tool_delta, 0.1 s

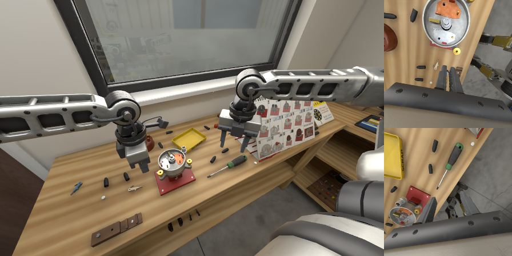R 137 316 308, 0 100 0, 94 0 -35, 56. L -149 345 244, 0 100 -1, 42 -1 -91, 8. Base. Head -27 38. Camera 504, 0 61 79, 100 0 0

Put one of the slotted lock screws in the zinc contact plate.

R500500500500500500500 L542476500501500501492
